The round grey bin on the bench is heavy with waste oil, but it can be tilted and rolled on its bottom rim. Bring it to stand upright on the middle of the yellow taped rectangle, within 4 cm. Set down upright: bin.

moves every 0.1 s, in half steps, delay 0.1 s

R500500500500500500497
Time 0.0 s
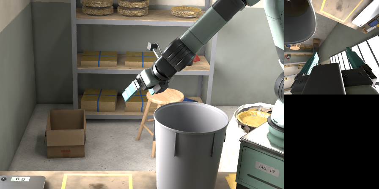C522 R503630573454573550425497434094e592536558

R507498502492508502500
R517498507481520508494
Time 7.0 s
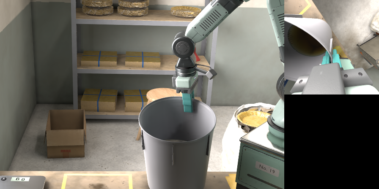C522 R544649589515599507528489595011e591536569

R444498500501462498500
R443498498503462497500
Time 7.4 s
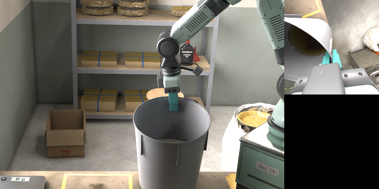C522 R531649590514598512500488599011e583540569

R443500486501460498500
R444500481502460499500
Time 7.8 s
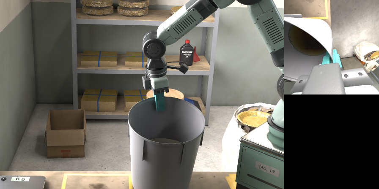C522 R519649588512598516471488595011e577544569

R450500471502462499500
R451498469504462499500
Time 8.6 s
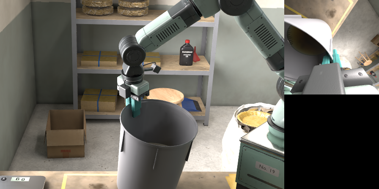C522 R499649574503597523423488563011e567551565

R469498447504464499500
R473500445502464499500
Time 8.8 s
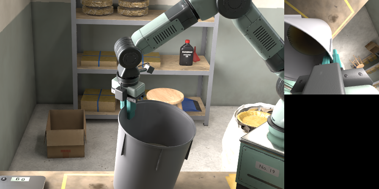C522 R495649571501597523417488554011e566552564

R477500444502464499500
R479500444502466501500
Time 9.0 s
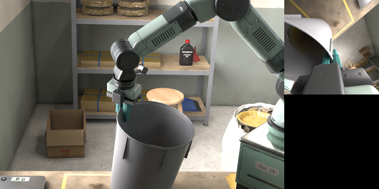C522 R492649566498597524409489541011e564554562

R482500441502466501500
R485498442502466501500
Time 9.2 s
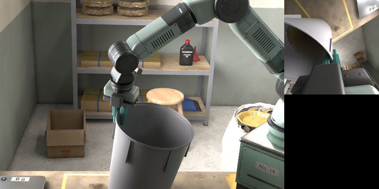C522 R489649560495597524404488527011e563555561

R487502441502466499500
R485504444501466498500
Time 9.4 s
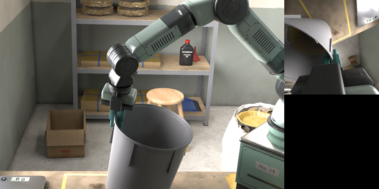C522 R487649554492597524402488513011e562556559

R483508444500466494500
R483512444500468492500
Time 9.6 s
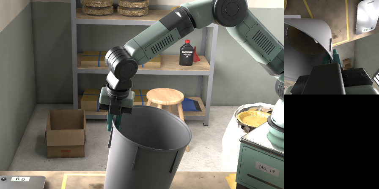C522 R485650547490597523401491496011e560559557

R483514449500470494500
R486514460500478494500
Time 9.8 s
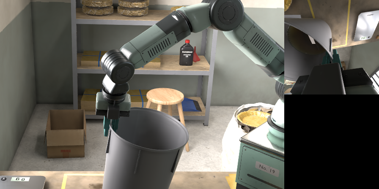C522 R483651542491597521401494486011e558561556

R479518479499490490500
R471524494500498485500
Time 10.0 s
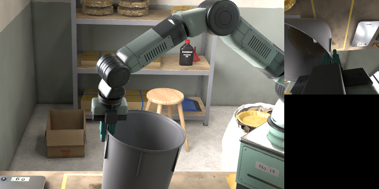C522 R481653538492598520403497476011e556564555

R471524502498502488500
R477520501499504490500
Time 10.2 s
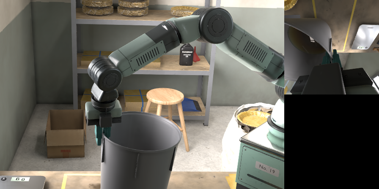C522 R477656538498598519404504473011e549574554

R485514500500504494500
R491508498501504498500
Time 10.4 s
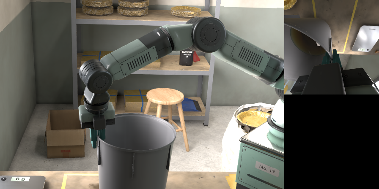C522 R474658538502598519404507473012e546579554

R496504499
R493504498501506502540
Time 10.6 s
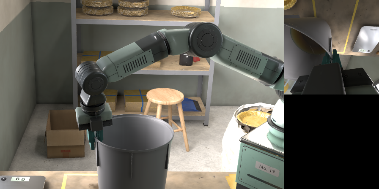C522 R474659538503598519404509473011e546579554

R493504498
hold
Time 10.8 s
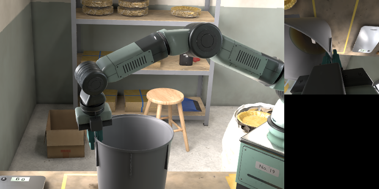C522 R474659538503598519404509473011e546580554

hold
R499502502
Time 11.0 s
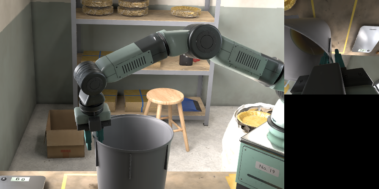C522 R473659538503598519404508474029e546581553

hold
hold
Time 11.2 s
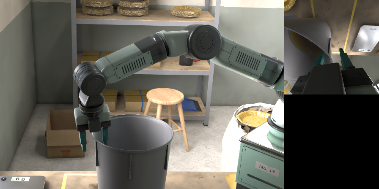C522 R473659538503598519404508475051e545581553

hold
R498492507496508499500
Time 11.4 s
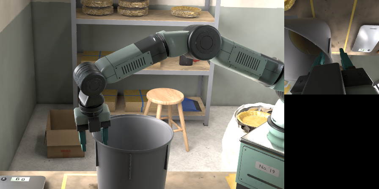C522 R473659538503598519404508475051e545581553

R498484515491518497500
R497478524487526498500
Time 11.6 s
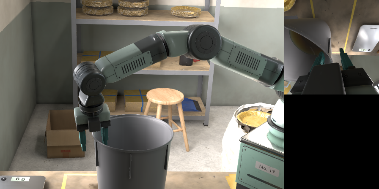C522 R473659538504598518403508477051e545581554

R497478524485532498500
R498480528482534497500
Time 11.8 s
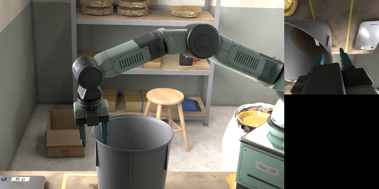C522 R472655542506599511401507489051e545580559

R500484529483534499500
R502488529484534501500
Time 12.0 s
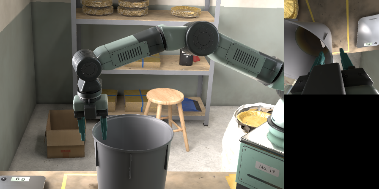C522 R472653545508600503400508502051e545579563

R502492529484534501500
R504496528482534501500
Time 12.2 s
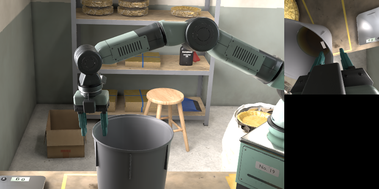C522 R472652547508600498401508511051e546577565

R508498527482534503500
R508498527485534505500
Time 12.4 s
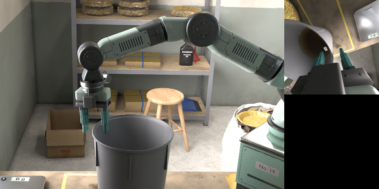C522 R473652550506599490403509524051e547575570

R508498527485534507500
R512498528485534507500
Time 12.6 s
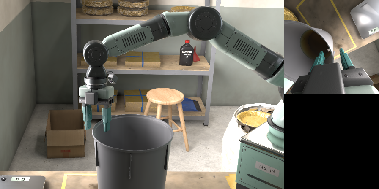C522 R474652554502598482408508539051e551569576

R512498528485534507500
R514498527486534508500
